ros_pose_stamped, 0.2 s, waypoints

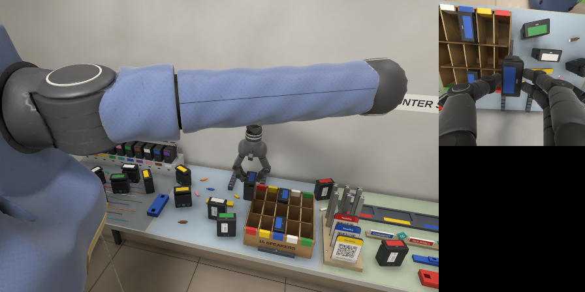R 549 -579 223, 0 1 -100, 23 97 1, 37, tips 0 -31 176, 15 29 178, -15 29 178. Base. Camera -378 -494 923, 86 4 -51, 4 -100 -1
pose: {position: {x: 0.5488, y: -0.5793, z: 0.2232}, orientation: {x: 0.114, y: 0.993, z: 0.007, w: 0.001}}
gripper: {position: 0.0369}
thumb: {thumb_x: 0.0000, thumb_y: -0.0306, thumb_z: 0.1763}
index: {index_x: 0.0152, index_y: 0.0287, index_z: 0.1783}
middle: {middle_x: -0.0152, middle_y: 0.0287, middle_z: 0.1781}
base: {forward: 0.0000, left: 0.0000, turn_left: 0.000}

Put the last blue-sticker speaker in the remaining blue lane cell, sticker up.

pose: {position: {x: 0.5263, y: -0.6391, z: 0.2224}, orientation: {x: 0.115, y: 0.993, z: 0.004, w: 0.002}}
gripper: {position: 0.0219}
thumb: {thumb_x: 0.0000, thumb_y: -0.0182, thumb_z: 0.1726}
index: {index_x: 0.0152, index_y: 0.0189, index_z: 0.1754}
middle: {middle_x: -0.0152, middle_y: 0.0189, middle_z: 0.1753}
base: {forward: 0.0001, left: 0.0000, turn_left: 0.000}
